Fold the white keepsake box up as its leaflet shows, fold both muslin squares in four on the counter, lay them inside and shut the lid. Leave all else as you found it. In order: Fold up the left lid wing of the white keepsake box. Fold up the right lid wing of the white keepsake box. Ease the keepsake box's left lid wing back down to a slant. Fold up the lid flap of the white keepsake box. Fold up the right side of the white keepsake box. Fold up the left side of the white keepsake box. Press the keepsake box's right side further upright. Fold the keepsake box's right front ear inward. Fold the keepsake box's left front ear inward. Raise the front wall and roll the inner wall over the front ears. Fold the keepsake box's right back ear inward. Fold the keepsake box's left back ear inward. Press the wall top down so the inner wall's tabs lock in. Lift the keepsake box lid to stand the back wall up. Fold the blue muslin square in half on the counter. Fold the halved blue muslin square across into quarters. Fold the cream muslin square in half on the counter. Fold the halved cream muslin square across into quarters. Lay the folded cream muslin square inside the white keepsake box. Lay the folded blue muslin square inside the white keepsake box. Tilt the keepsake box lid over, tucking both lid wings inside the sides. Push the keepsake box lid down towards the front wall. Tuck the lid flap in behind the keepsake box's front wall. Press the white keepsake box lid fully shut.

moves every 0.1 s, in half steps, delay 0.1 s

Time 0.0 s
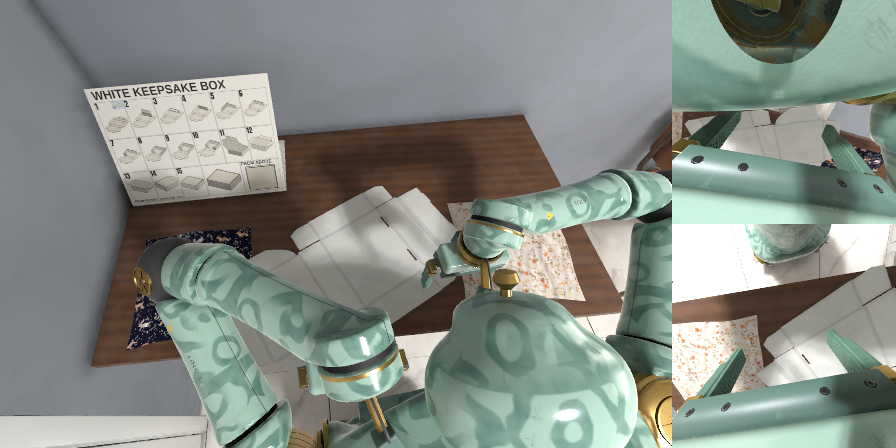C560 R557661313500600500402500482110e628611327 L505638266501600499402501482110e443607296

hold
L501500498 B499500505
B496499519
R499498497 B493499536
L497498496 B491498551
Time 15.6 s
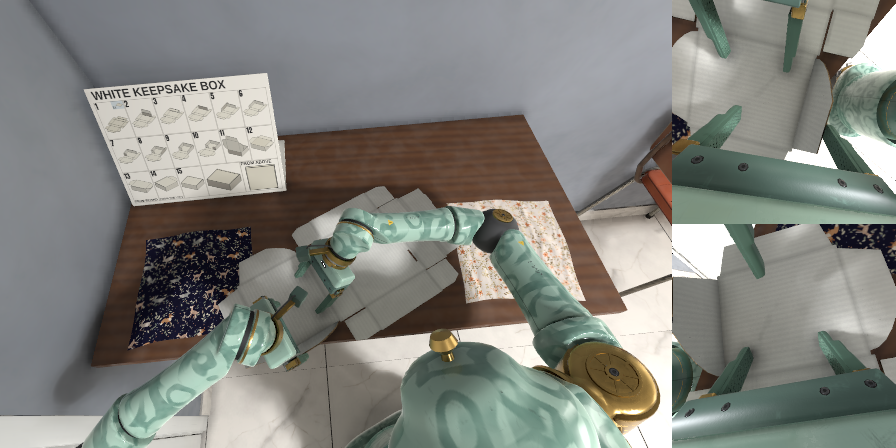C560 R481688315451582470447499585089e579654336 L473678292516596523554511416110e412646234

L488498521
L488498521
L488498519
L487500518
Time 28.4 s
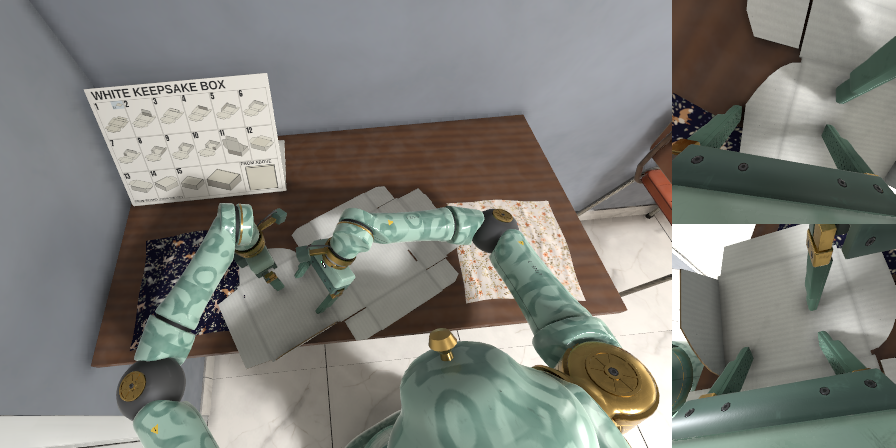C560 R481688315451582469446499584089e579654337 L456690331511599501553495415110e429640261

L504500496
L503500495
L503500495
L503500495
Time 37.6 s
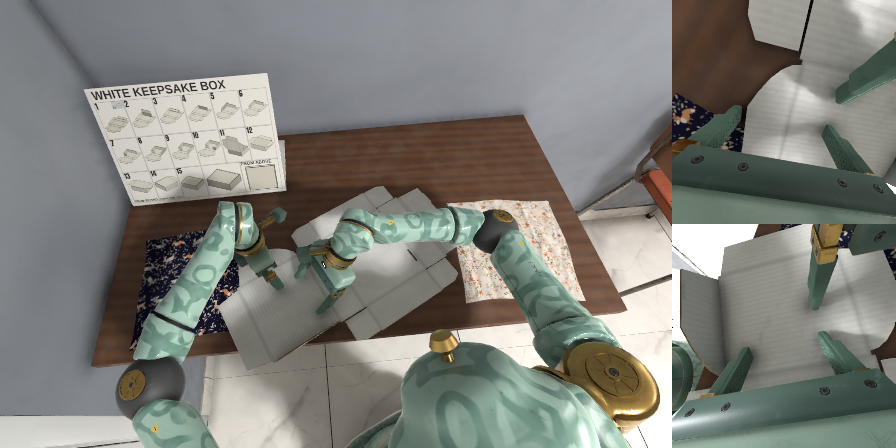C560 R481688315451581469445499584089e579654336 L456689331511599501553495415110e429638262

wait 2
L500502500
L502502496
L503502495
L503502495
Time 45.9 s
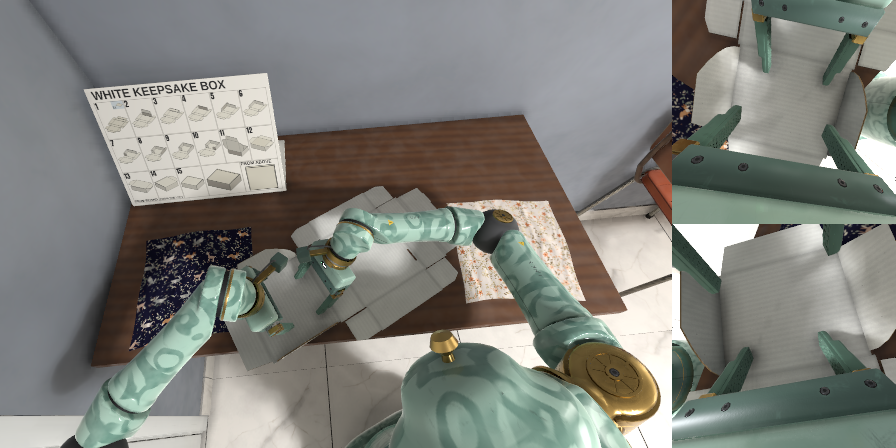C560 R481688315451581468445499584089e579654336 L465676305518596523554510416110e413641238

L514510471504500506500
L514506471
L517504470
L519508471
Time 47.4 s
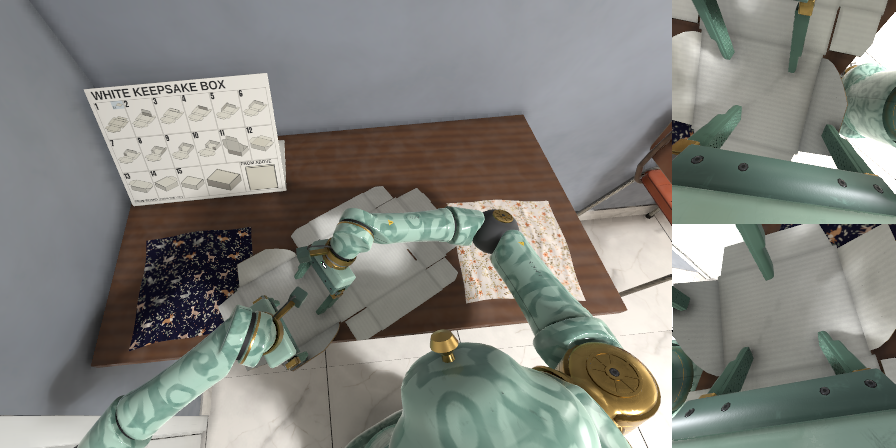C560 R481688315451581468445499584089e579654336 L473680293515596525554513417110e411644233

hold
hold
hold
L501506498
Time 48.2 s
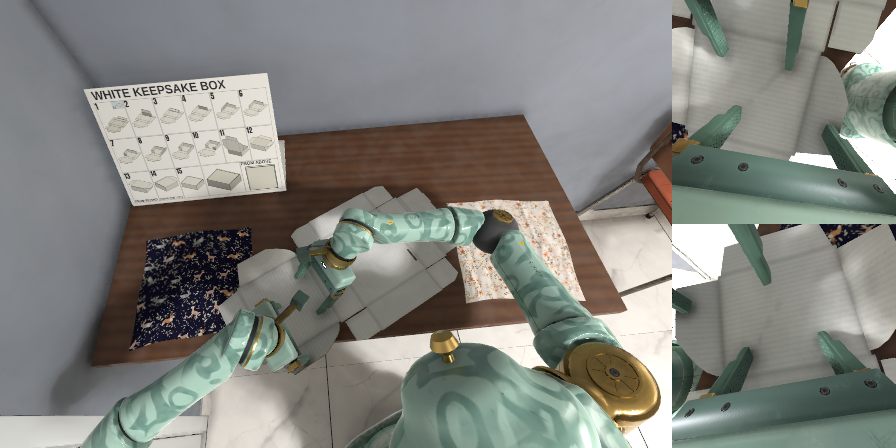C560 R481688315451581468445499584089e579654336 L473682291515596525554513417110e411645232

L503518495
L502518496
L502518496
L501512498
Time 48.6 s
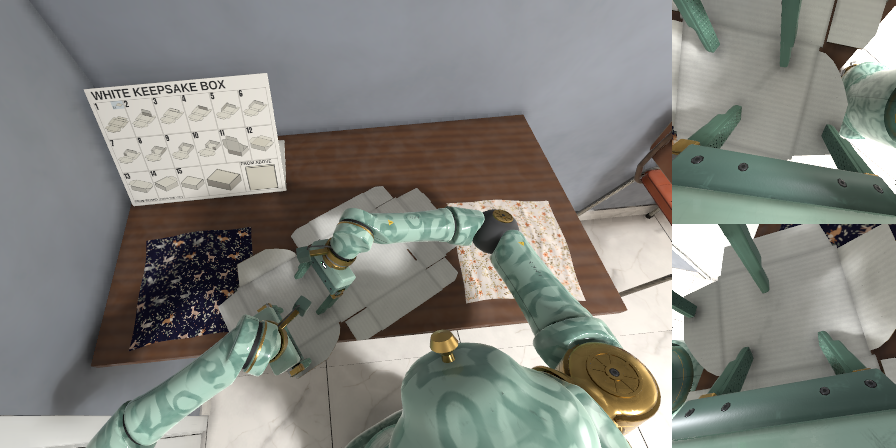C560 R481688315451581468445499584089e579654336 L474686290514596525554513417110e411647231

hold
hold
L499496502
L498488504
L496482507
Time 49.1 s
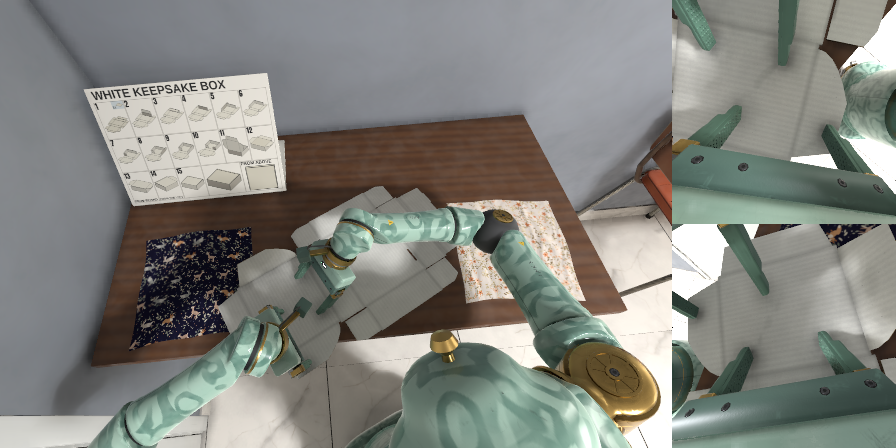C560 R481688315451581468445499584089e579654336 L474686290514596525554513417110e411647231

L495478511
L491476513
L489476517
L488480519
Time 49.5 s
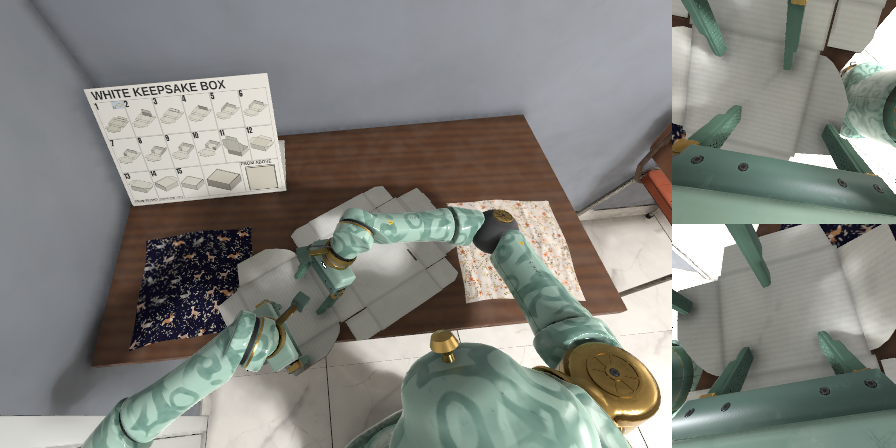C560 R481688315451581468445499584089e579654336 L473682292514596525553513417110e411645232

L487484522
L484488523
L484490523
L486490524
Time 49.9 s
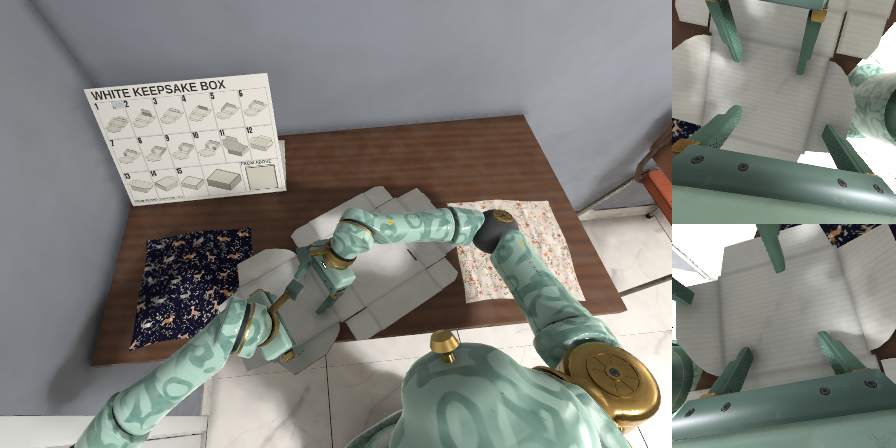C560 R481688315451581468445499584089e579654336 L470678296515596525553513417110e411642234

L486492524
L488494521
L490496515
hold
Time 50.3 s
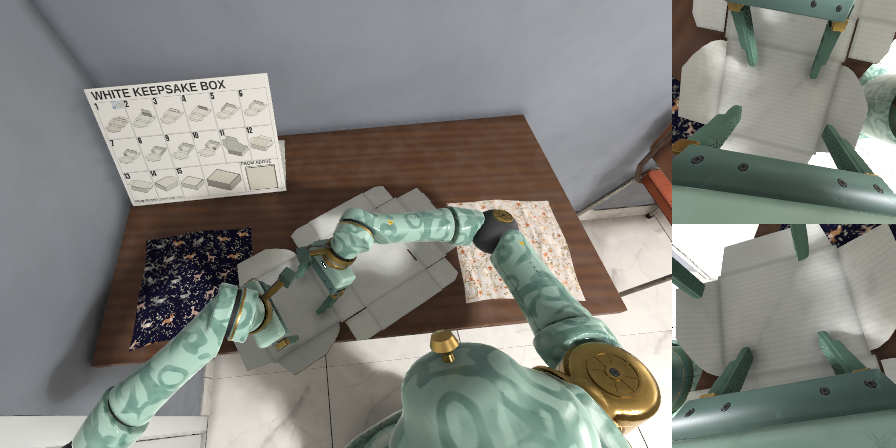C560 R481688315451581468445499584089e579654336 L467676300515596525553513417110e412641235

L498500504
hold
hold
L502502496
L504502491
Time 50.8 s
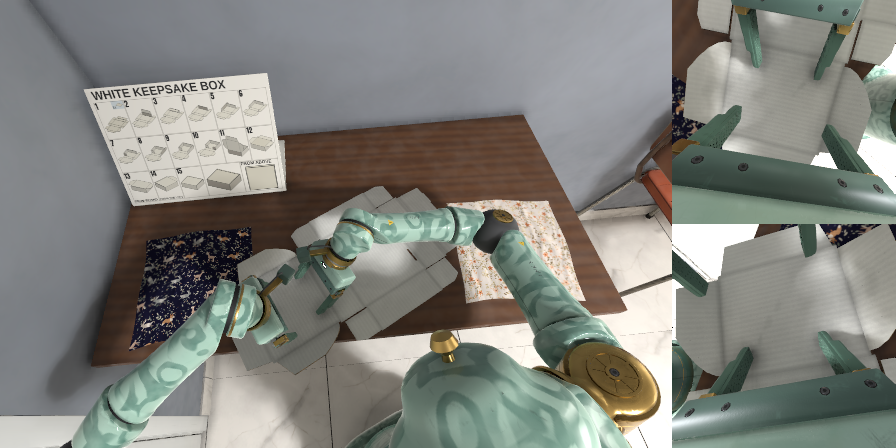C560 R481688315451581468445499584089e579654336 L467676301515596525553513417110e412641236

L508502484
L512502479
L513502478
L513502478
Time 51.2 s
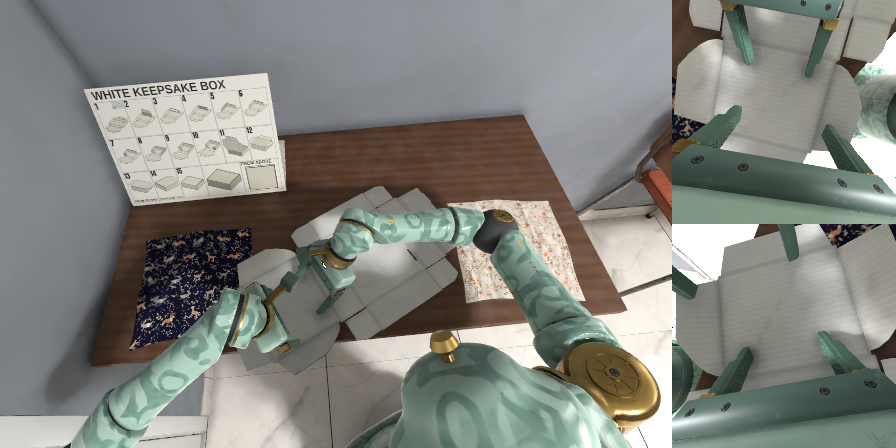C560 R481688315451581468445499584089e579654336 L469676297514596525553514417110e411641235

L514502476
L514502476
L513504478
L512506479
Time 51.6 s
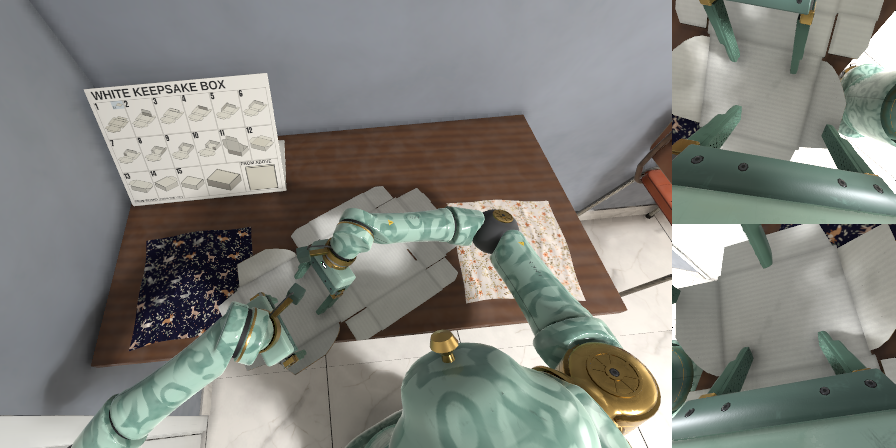C560 R481688315451581468445499584089e579654336 L472676292514596525553514417110e411641233

L514508480
L515508478
L513510478
L512512481
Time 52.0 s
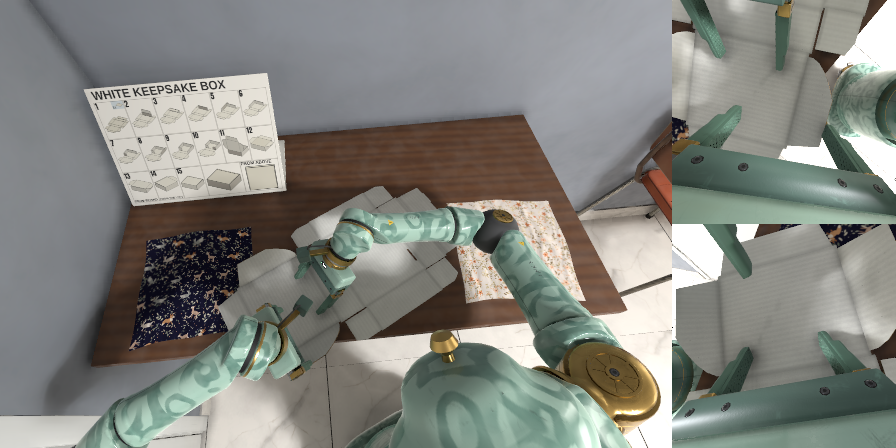C560 R481688315451581468445499584089e579654336 L476678287514596525554514417110e411642233

L508518488
L504524496
L498524504
L494518508
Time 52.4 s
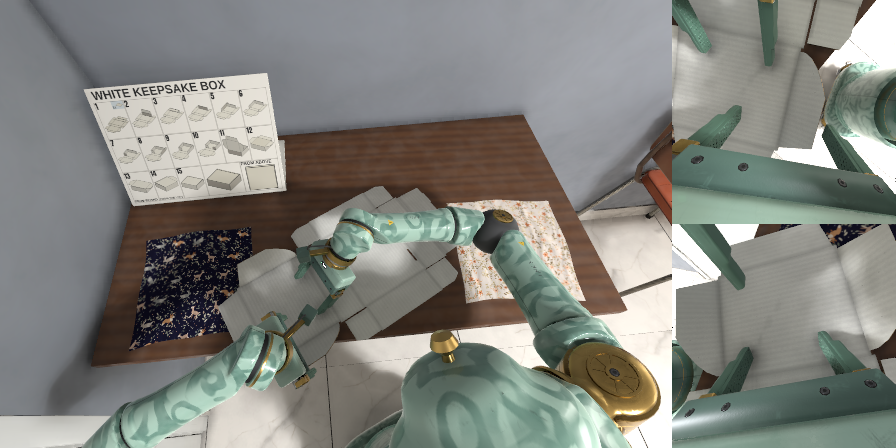C560 R481688315451581468445499584089e579654336 L477682285514596525554513417110e411644232

L491506513
L489496517
L488486519
L487484522
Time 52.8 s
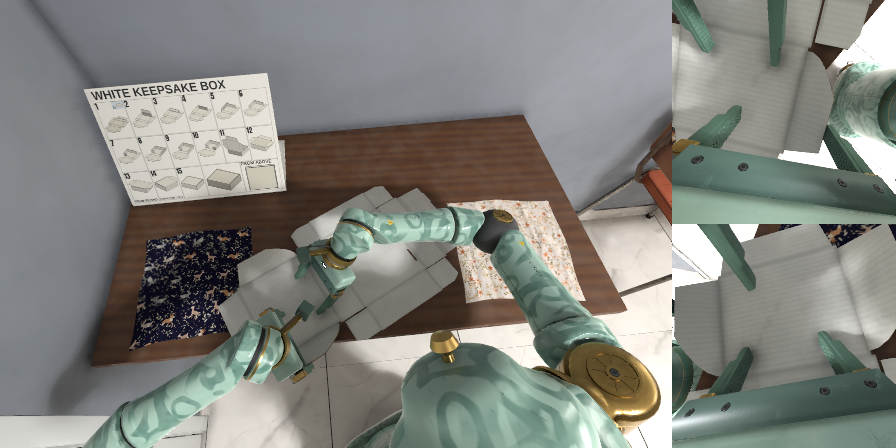C560 R481688315451581468445499584089e579654336 L475682288515596524553513416110e411645232

L487486522
L486488524
L486490524
L485492526
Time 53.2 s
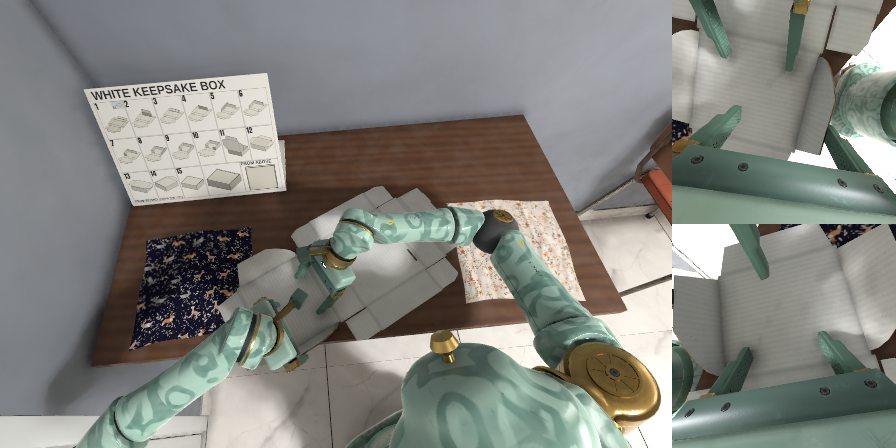C560 R481688315451581468445499584089e579654336 L473679292515596524553513416110e411643233

L482494527
L483498525
L486500520
L489500517
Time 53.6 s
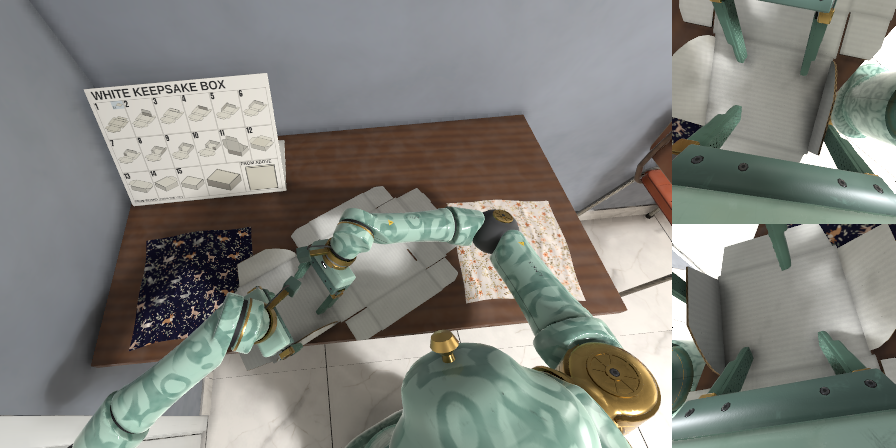C560 R481688315451581468445499584089e579654336 L469678297515596524553513416110e411642234

hold
hold
hold
L503500495
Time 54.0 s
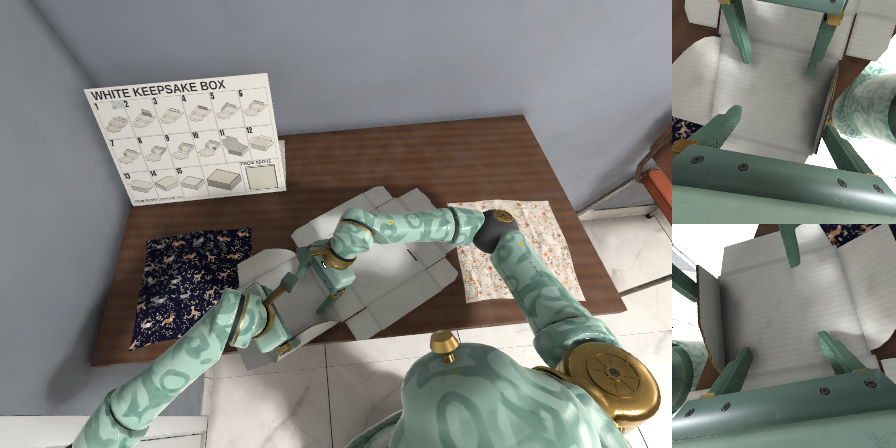C560 R481688315451581468445499584089e579654336 L469678298515596524553513417110e411642234

L509500487
L515500474e500508496
L520500468
L520498468
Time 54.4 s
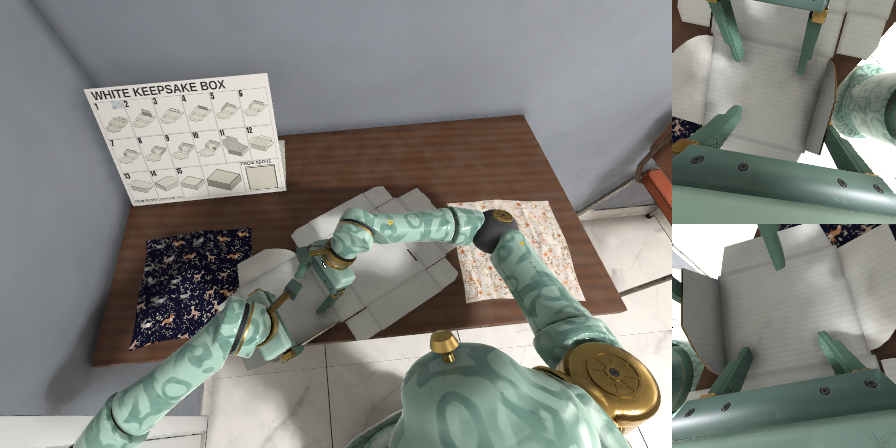C560 R481688315451581468445499584089e579654336 L471678294514596525553514417110e411642234

L516492472
L510478480
L503468490498498499497
L496472496496490498500
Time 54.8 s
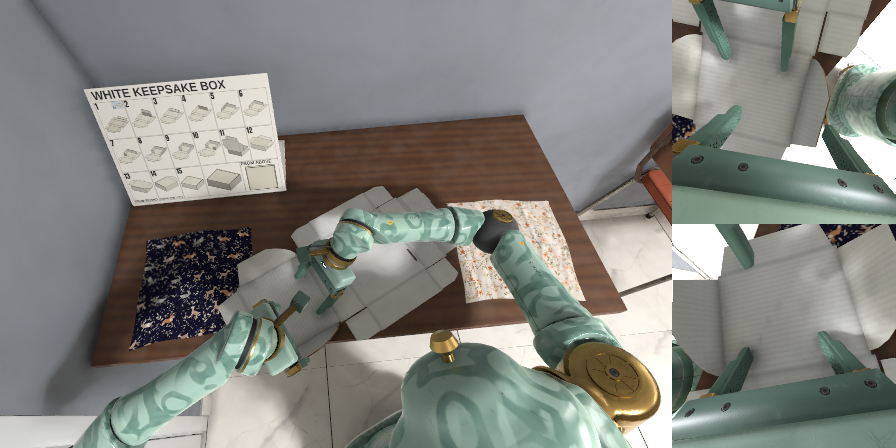C560 R481688315451581468445499584089e579654336 L474674289514596525554514417110e411642233

L491482496495484497494
L488492496494476495500
L487498496494472495496
L487502496494470495500
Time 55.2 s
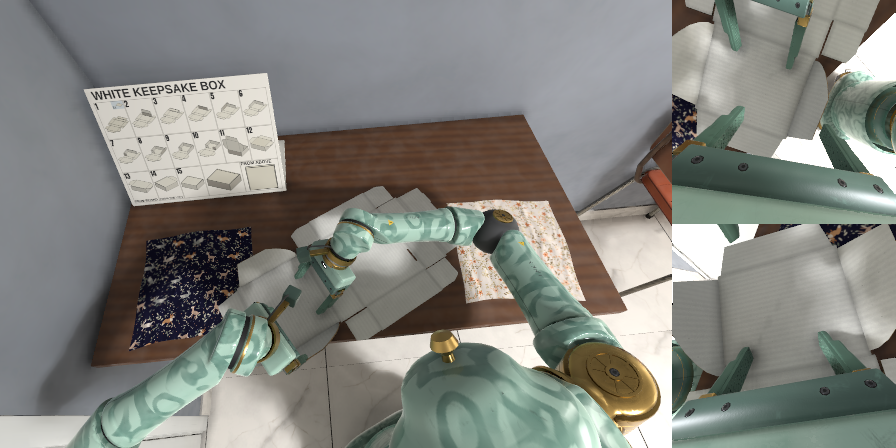C560 R481688315451581468445499584089e579654336 L472671288514596524565509425098e410639233

L487500496494470495495
L486500497492470494500
L486502497492470494496
L487502496494470495500
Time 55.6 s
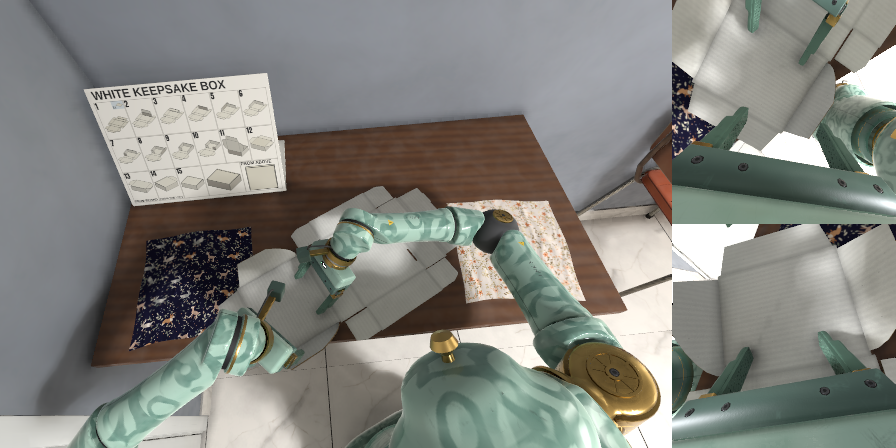C560 R481688315451581468445499584089e579654336 L470671287513597521580502440089e410640231

L487500496494470495496
L487500496492470494500
L486502497492470494495
L484502496494472495500
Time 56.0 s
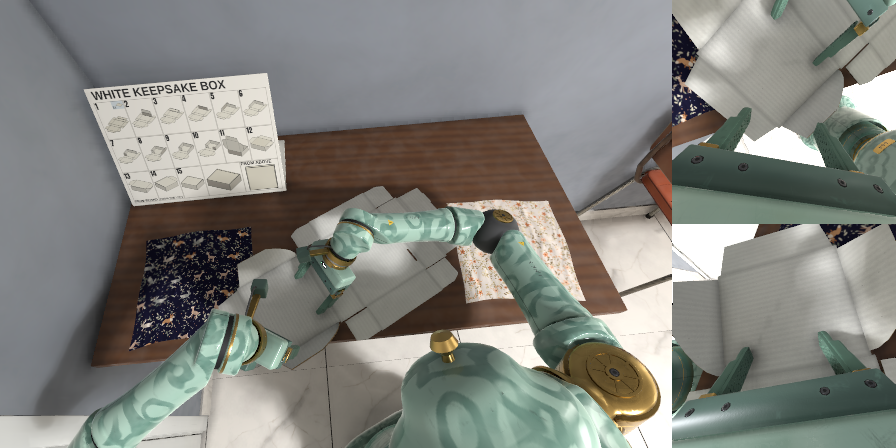C560 R481688315451581468445499584089e579654336 L467671286513597519592496460080e409641229

L485500495494470495496
L487500496494470495500
L488502496492470494496
L487502496492470494500
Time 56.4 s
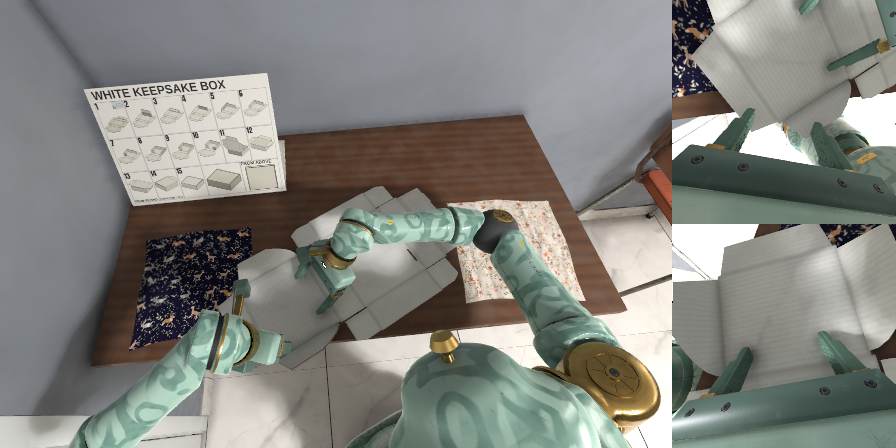C560 R481688315451581468445499584089e579654336 L464671284513598518598491481072e409642227

L487500496494470495495
L486500497494470495500
L486502497494470495496
L487502496492470494500
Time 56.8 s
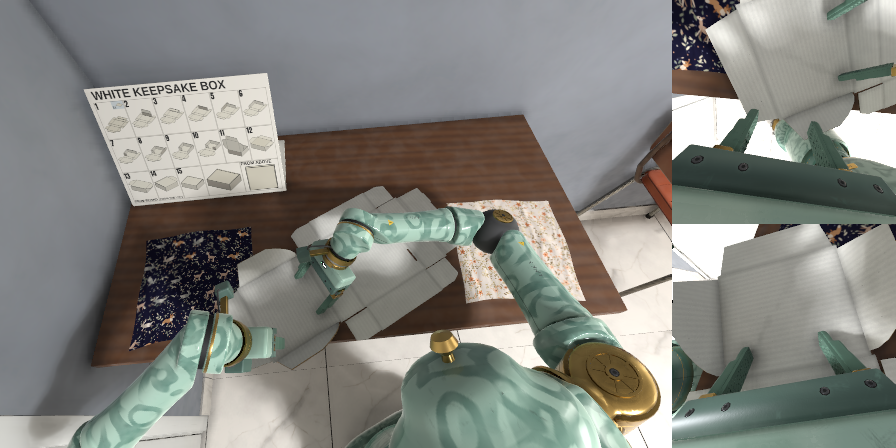C560 R481688315451581468445499584089e579654336 L461671283513598516599486504063e408642225

L487500496492470494496
L487500496494472495500
L487500496494472495495
L487502496494470495500
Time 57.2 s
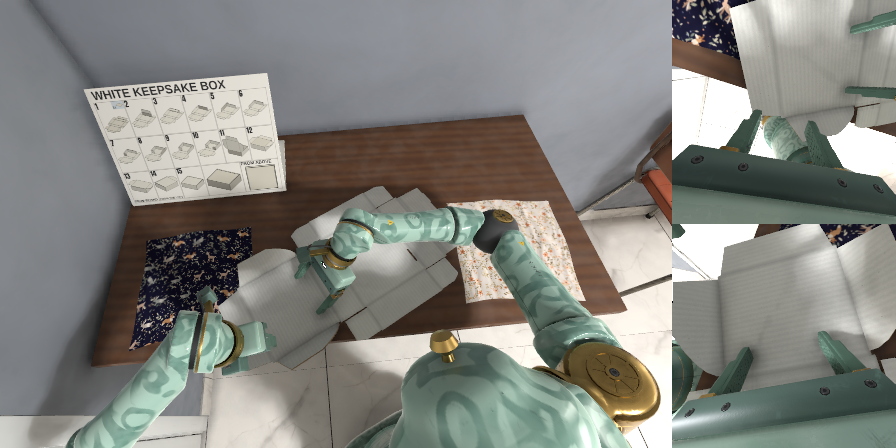C560 R481688315451581468445499584089e579654336 L458671282514598514595482525054e408643223

L487502496494470495496
L487502496494470495500
L486504497494474495500
L484516496496482496500
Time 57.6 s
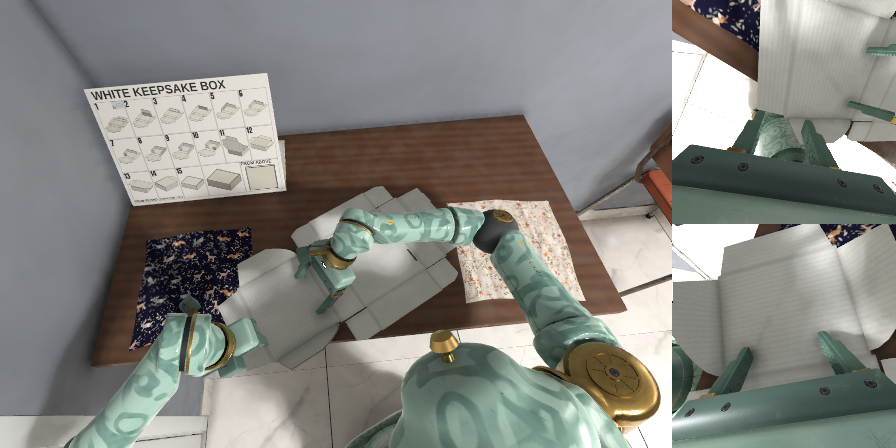C560 R481688315451581468445499584089e579654336 L456671281516598513586480547051e408644220

L482528496497490496500
L483536494e501522476
L482538496
L487540498
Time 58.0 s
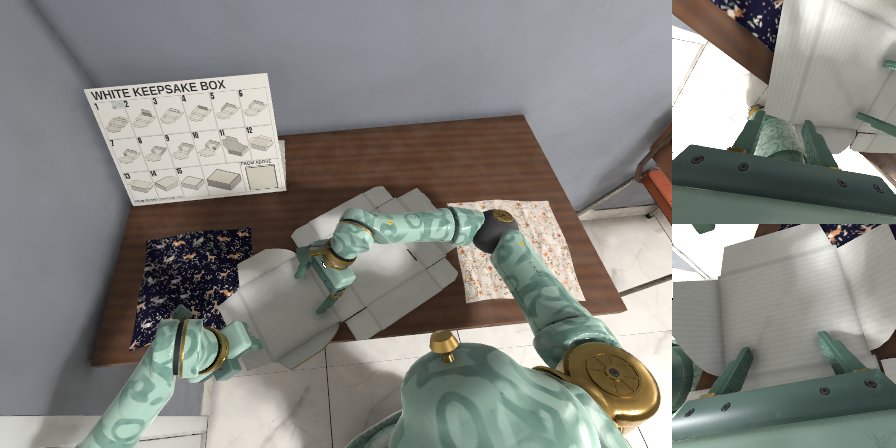C560 R481688315451581468445499584089e579654336 L452677280517598512583479553051e407647216

L494542499
L497536501
L499526502
L499514502
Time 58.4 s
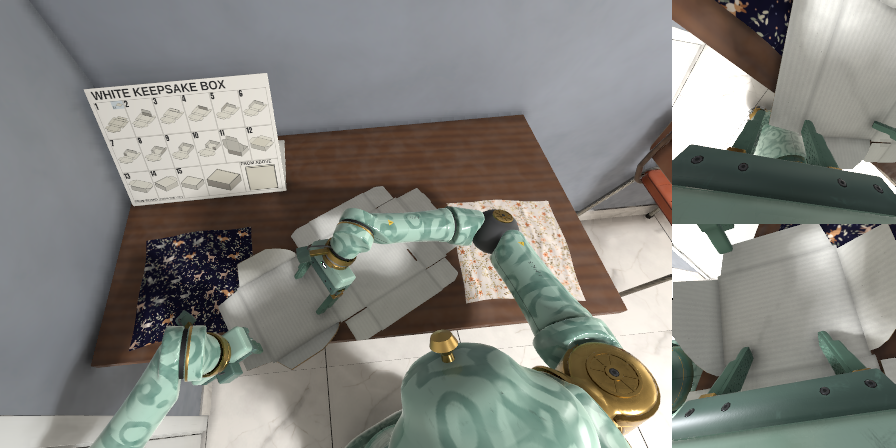C560 R481688315451581468445499584089e579654336 L451685279517598512583479552051e408651212

hold
hold
L502506501
L504512502
L504514504
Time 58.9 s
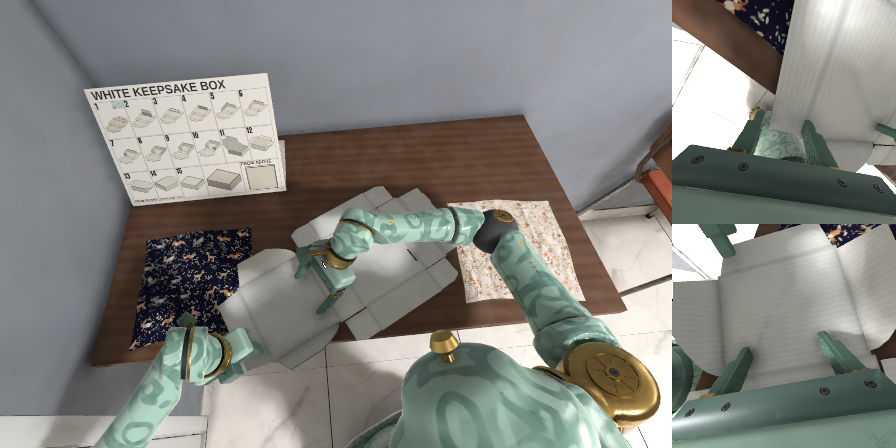C560 R481688315451581468445499584089e579654336 L451686279517598512583479552051e408652212

L504512504
L504512504
L504512504
hold
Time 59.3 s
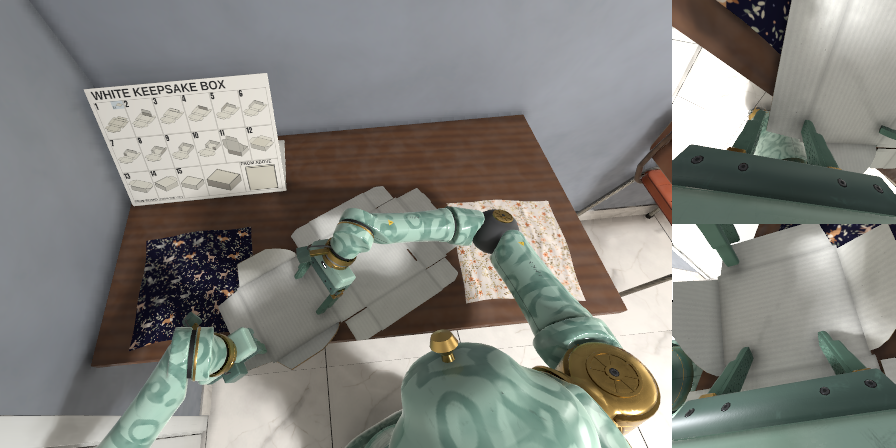C560 R481688315451581468445499584089e579654336 L452689280517598512583480552051e408653213

hold
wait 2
L501500503
L503502504
L503502504
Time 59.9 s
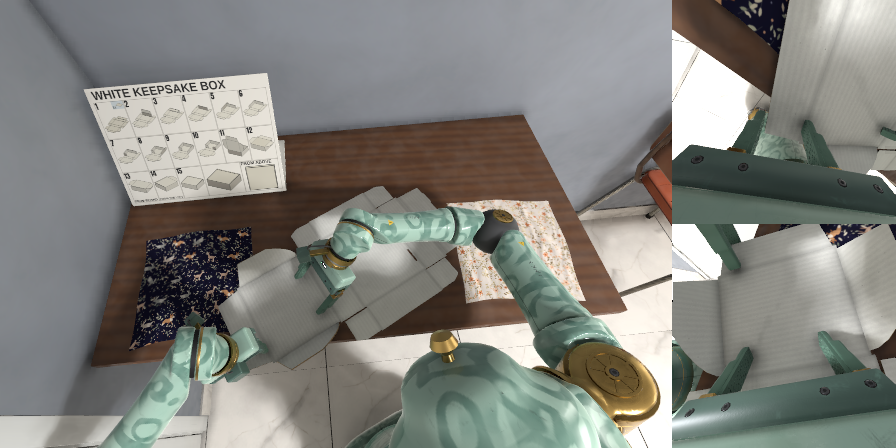C560 R481688315451581468445499584089e579654336 L453690280517598512583480552051e409654213

L503500504
L503500504
L503500504
hold
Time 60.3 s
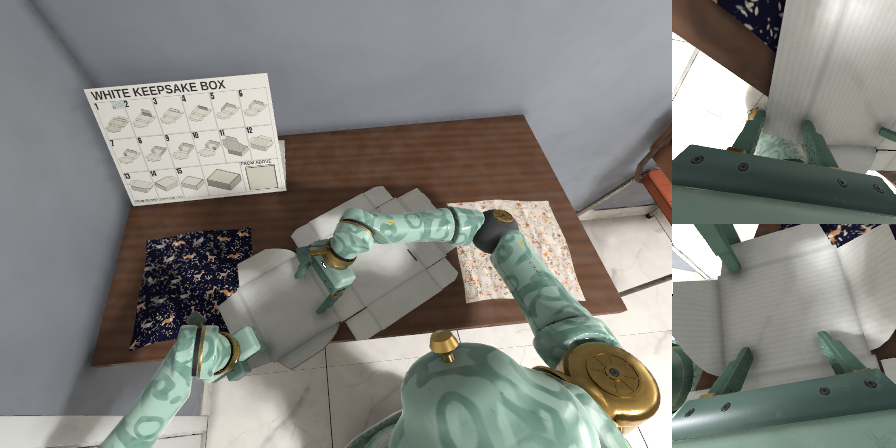C560 R481688315451581468445499584089e579654336 L453690281517598512583480553051e409654214

hold
hold
L503496504
L503492504
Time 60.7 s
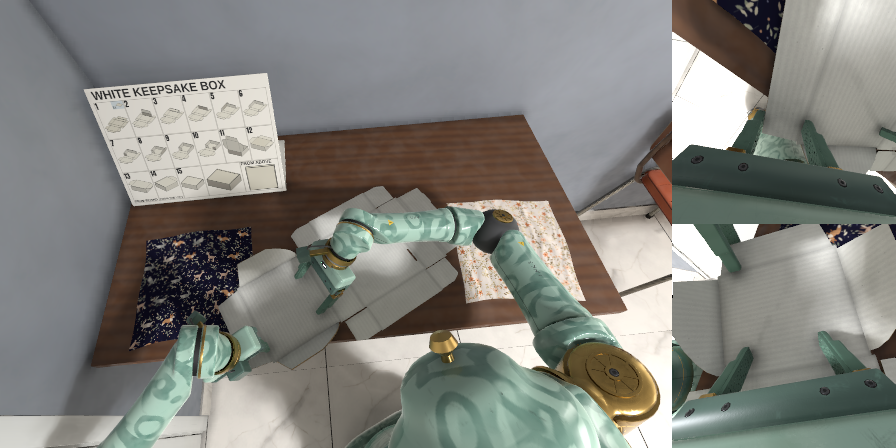C560 R481688315451581469445499584089e579654336 L453690281516598512583480553051e409654214

L503490504
L504488504
L506486505
L506484505
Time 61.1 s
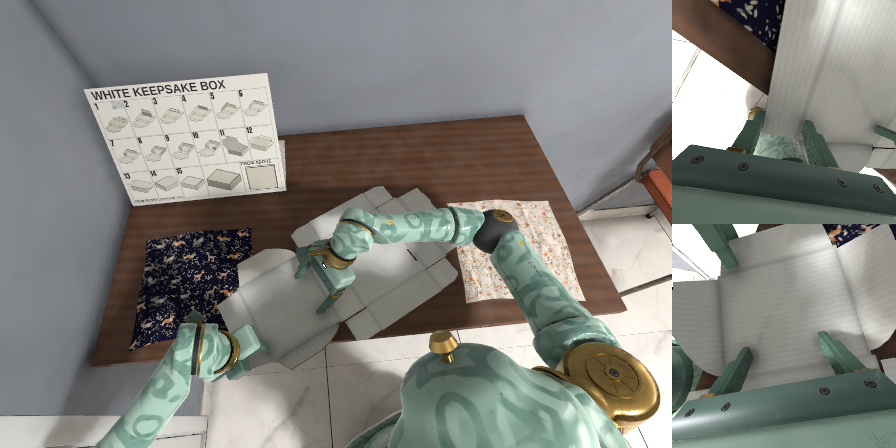C560 R481688315451581469445499584089e579654336 L453688281516598512583480553052e409653215

L508484506
L510484507
L510486507
L510488507
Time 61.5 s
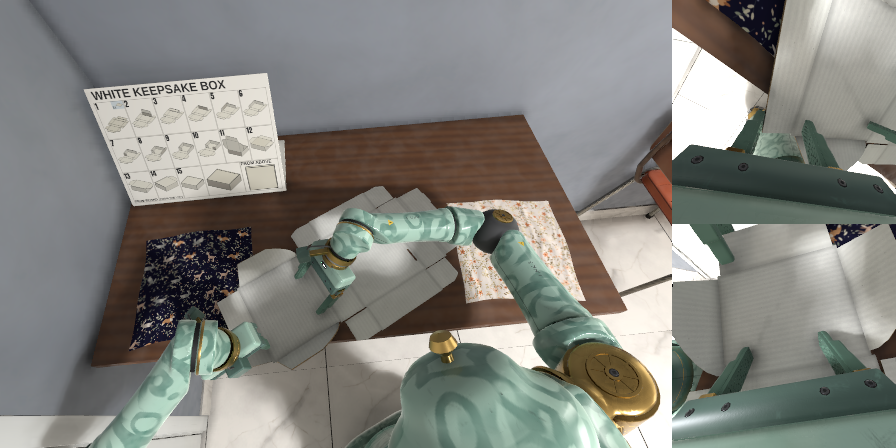C560 R481688315451581469445499584089e579654336 L454684282516598511583480553052e409652217

L510488507
L512490508
L508494506
hold
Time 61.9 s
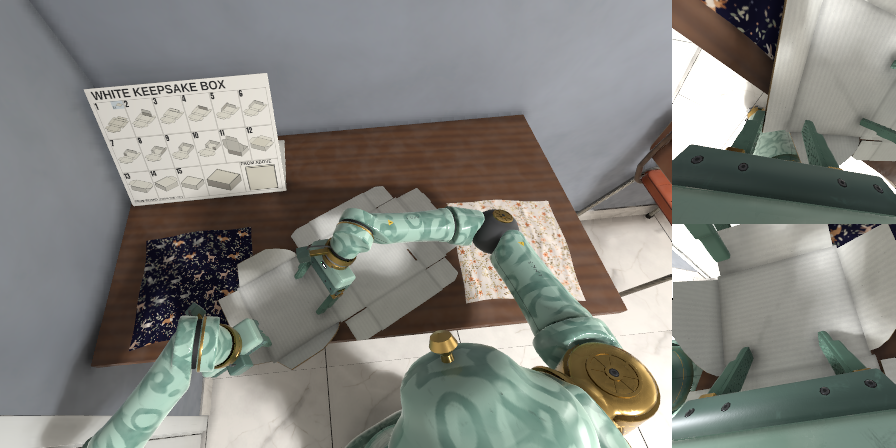C560 R481688315451581469445499584089e579654336 L456682282516598511583480553052e409651219

hold
L508498506
L512494508
L518492513
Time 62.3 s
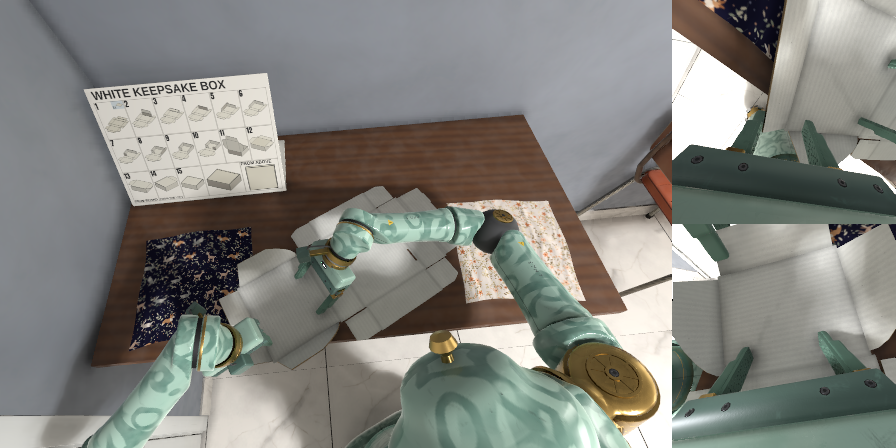C560 R481688315451581469445499584089e579654336 L456681283516598512583480553052e409651220

L522494515
L523494516
L523494516
L523496516
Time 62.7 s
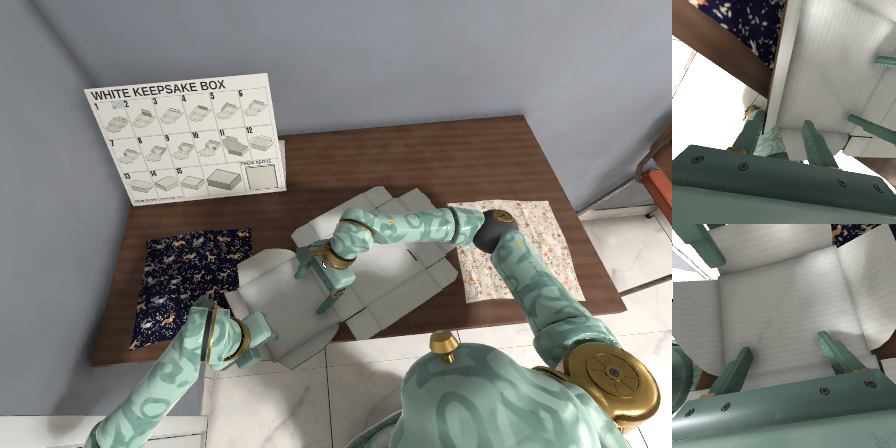C560 R481688315451581468445499584089e579654336 L460679285516598512583480553051e410650224

L523496516
L523498516
L522500515
L522504515
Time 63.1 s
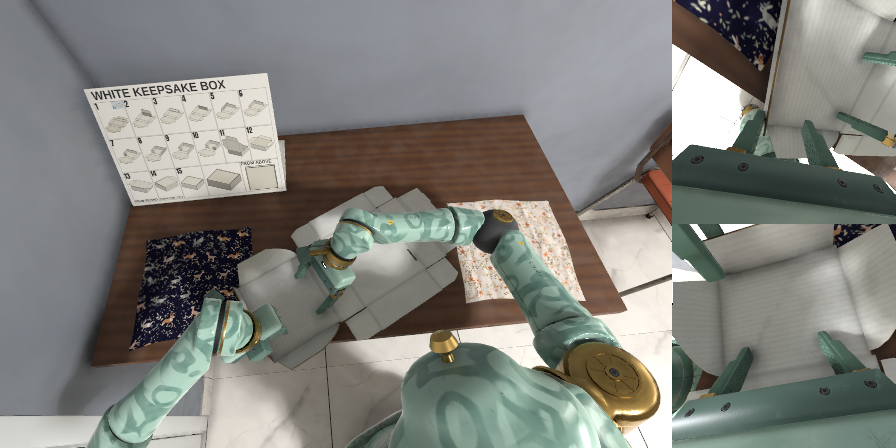C560 R481688315451581468445499584089e579654336 L465678288516598512583480553051e411651230

L522508515
L522510515
L520512514
L514512512
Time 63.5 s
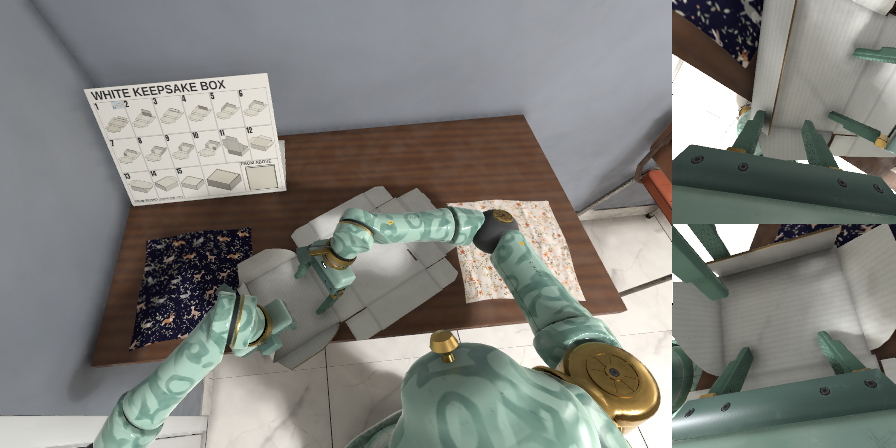C560 R481688315451581468445499584089e579654336 L469680291516598512583480552051e413652235

L511510510
hold
hold
hold
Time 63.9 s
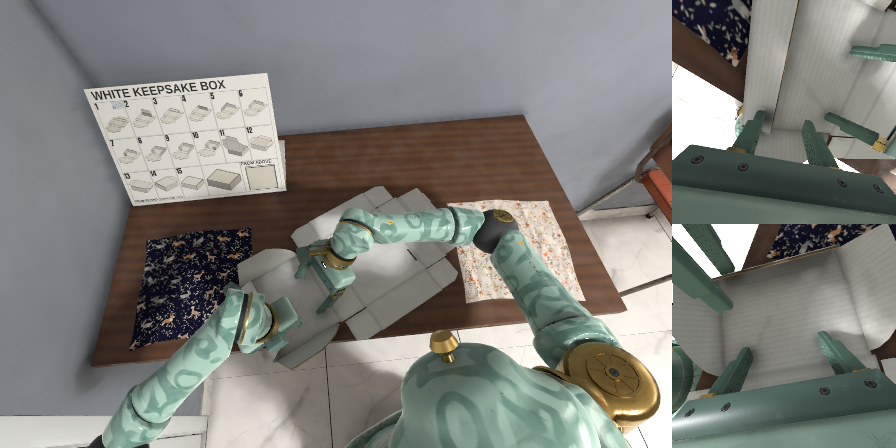C560 R481688315451581468445499584089e579654336 L471681292516598511583480552051e415653237

L494498499
L489492495
L480488490
L474486485
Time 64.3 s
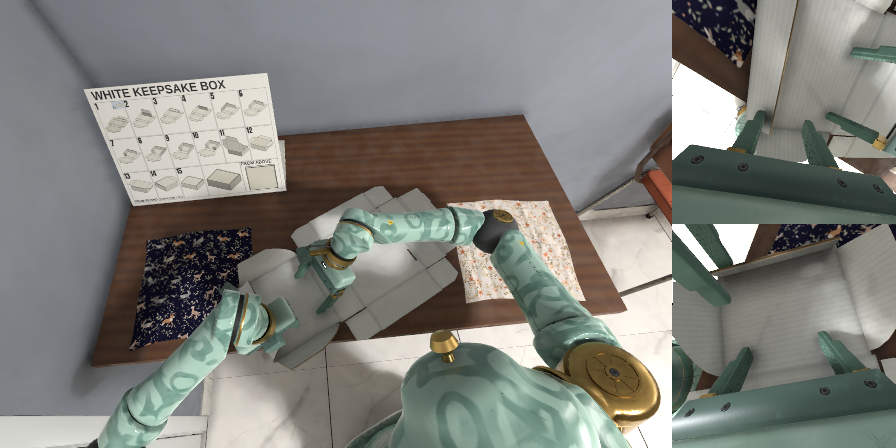C560 R481688315451581468445499584089e579654336 L470680291517598512583480552051e414652236

L470488483
L470490483
L470490483
L474486485
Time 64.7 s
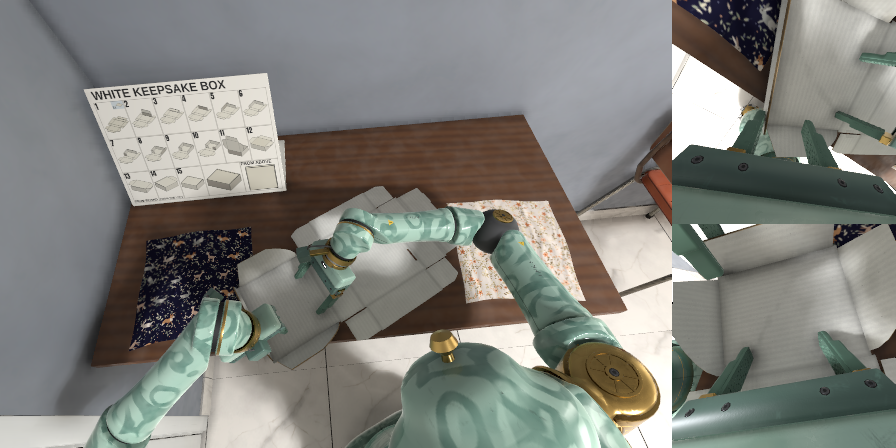C560 R481688315451581468445499584089e579654336 L463677287517598512583479552051e411650230

L479478492
L487472498
L493474501
R500520500500502496504 L496480503499500502508
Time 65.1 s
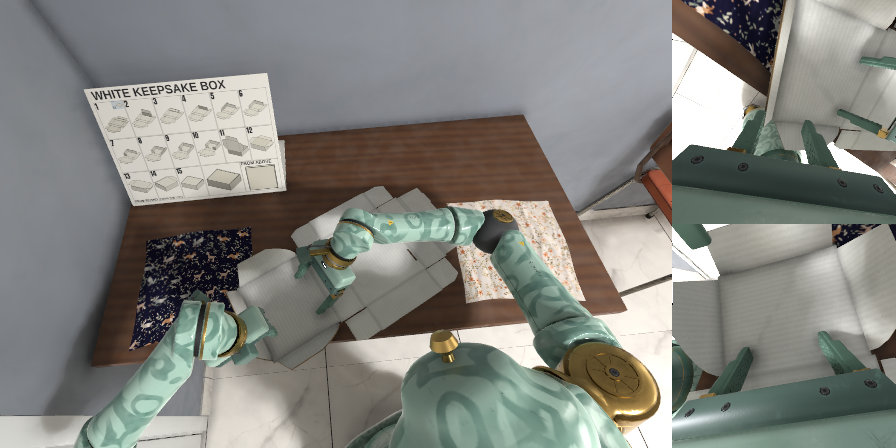C560 R481688315451581468445499584089e579654336 L460672286517598512583479552051e409647226

R504510504 L501486512498500504500
R508498511503502495508 L505490525496500504514
R514478521504502491500 L514492538495500506500
R521460526505500489500 L524492546496500509505
